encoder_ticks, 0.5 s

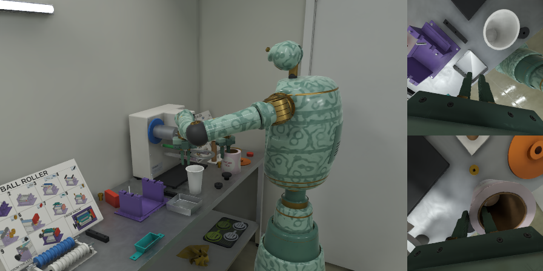R joints 65 39 -83 94 94 -95 -64, 462 -194 869, 1 0 -100, -51 -86 -1, 29. L joints 77 46 -80 101 111 -108 30, 471 232 975, 0 0 -100, -85 -52 0, 16. Torso joints 385. Base. Camera -286 1433 1520, 46 -84 -28, -88 -48 -1
2791,2486,1104,3117,3122,963,1319,29,2919,2575,1137,3196,3316,823,2384,16,385,0,0,2048

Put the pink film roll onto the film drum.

2790,2487,1104,3118,3121,963,1319,0,2919,2576,1137,3196,3316,823,2384,16,385,0,0,2048
